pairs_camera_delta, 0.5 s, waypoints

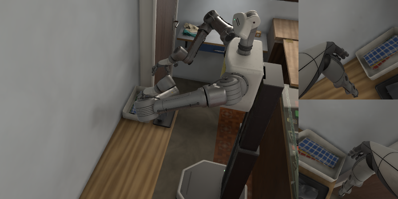R 89 -175 1941, -5 74 67, -96 -23 18, 104, tips 9 -9 133, 25 111 135, 7 112 136, -11 112 132. L -3 15 1721, -4 72 69, 96 23 -18, 104, tips 9 9 133, 25 -111 135, 7 -111 136, -12 -112 131. Base. Camera 1371, 1 -75 -66

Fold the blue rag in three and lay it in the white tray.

R: position x=+78 y=-24 z=-20 rotation rx=-0.5 ry=+1.1 rz=-1.2 grip=-1 thumb thumb_x=+0 thumb_y=-1 thumb_z=+0 index index_x=+0 index_y=+1 index_z=+0 middle middle_x=+0 middle_y=+1 middle_z=+0 ring ring_x=+0 ring_y=+1 ring_z=+0 | L: position x=+41 y=+40 z=-93 rotation rx=-2.1 ry=+0.8 rz=-0.8 grip=+1 thumb thumb_x=+0 thumb_y=+1 thumb_z=+0 index index_x=+0 index_y=-2 index_z=+0 middle middle_x=+0 middle_y=-1 middle_z=+0 ring ring_x=+0 ring_y=-1 ring_z=+0 | base forward=+0 left=+0 turn_left=+0.0
